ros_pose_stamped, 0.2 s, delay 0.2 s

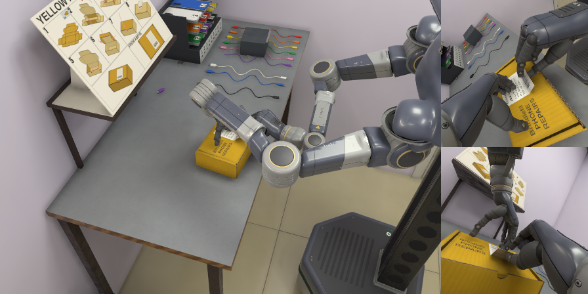R 531 127 106, 81 -4 -58, 57 -19 80, 2, tips 15 32 125, 17 55 125, 6 45 63, -10 43 56, -22 41 51. L 589 168 91, 0 15 -99, 0 99 15, 76, tips 15 -1 125, 21 -92 126, 4 -92 125, -12 -93 121, -28 -94 107. Base. Camera 184 1000 1005, 31 -62 -73, -90 -43 -2
right_pose: {position: {x: 0.5314, y: 0.1269, z: 0.1060}, orientation: {x: 0.693, y: 0.559, z: 0.342, w: 0.302}}
right_gripper: {position: 0.0024}
right_thumb: {thumb_x: 0.0152, thumb_y: 0.0322, thumb_z: 0.1254}
right_index: {index_x: 0.0169, index_y: 0.0546, index_z: 0.1248}
right_middle: {middle_x: 0.0063, middle_y: 0.0447, middle_z: 0.0627}
right_ring: {ring_x: -0.0101, ring_y: 0.0433, ring_z: 0.0558}
right_little: {little_x: -0.0218, little_y: 0.0414, little_z: 0.0512}
left_pose: {position: {x: 0.5886, y: 0.1684, z: 0.0911}, orientation: {x: 0.002, y: 0.997, z: 0.077, w: 0.001}}
left_gripper: {position: 0.0758}
left_thumb: {thumb_x: 0.0149, thumb_y: -0.0012, thumb_z: 0.1249}
left_index: {index_x: 0.0211, index_y: -0.0916, index_z: 0.1257}
left_middle: {middle_x: 0.0042, middle_y: -0.0923, middle_z: 0.1250}
left_ring: {ring_x: -0.0121, ring_y: -0.0930, ring_z: 0.1213}
left_little: {little_x: -0.0275, little_y: -0.0939, little_z: 0.1075}
base: {forward: 0.0000, left: 0.0000, turn_left: 0.000}

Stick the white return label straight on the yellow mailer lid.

right_pose: {position: {x: 0.5019, y: 0.1153, z: 0.1164}, orientation: {x: 0.692, y: 0.559, z: 0.343, w: 0.302}}
right_gripper: {position: 0.0000}
right_thumb: {thumb_x: 0.0152, thumb_y: 0.0292, thumb_z: 0.1234}
right_index: {index_x: 0.0153, index_y: 0.0623, index_z: 0.1249}
right_middle: {middle_x: 0.0063, middle_y: 0.0433, middle_z: 0.0717}
right_ring: {ring_x: -0.0100, ring_y: 0.0418, ring_z: 0.0625}
right_little: {little_x: -0.0219, little_y: 0.0402, little_z: 0.0556}
left_pose: {position: {x: 0.5886, y: 0.1703, z: 0.0872}, orientation: {x: 0.000, y: 0.996, z: 0.085, w: 0.001}}
left_gripper: {position: 0.0772}
left_thumb: {thumb_x: 0.0150, thumb_y: -0.0009, thumb_z: 0.1249}
left_index: {index_x: 0.0204, index_y: -0.0937, index_z: 0.1255}
left_middle: {middle_x: 0.0039, middle_y: -0.0922, middle_z: 0.1252}
left_ring: {ring_x: -0.0122, ring_y: -0.0929, ring_z: 0.1213}
left_little: {little_x: -0.0274, little_y: -0.0940, little_z: 0.1077}
base: {forward: 0.0000, left: 0.0001, turn_left: 0.000}
